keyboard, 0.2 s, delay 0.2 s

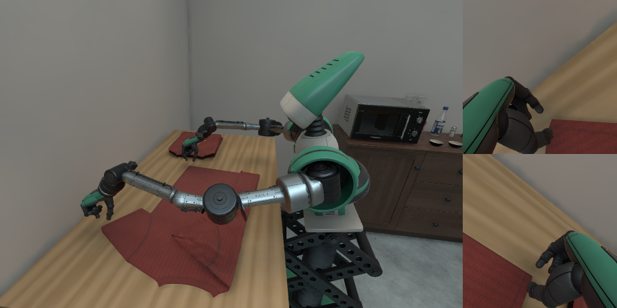R -192 579 1172, 0 100 0, -98 0 20, 13, tips 15 27 124, 15 67 125, 7 44 74, -10 40 66, -22 39 59. L -423 579 695, 1 100 2, 98 0 -20, 15, tips 15 -26 124, 15 -69 126, 6 -44 74, -10 -40 66, -22 -40 59. Base. Camera 1434, 2 42 91, 100 -4 0

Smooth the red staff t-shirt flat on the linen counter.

R> a2 f8 L> a2 f8 s1
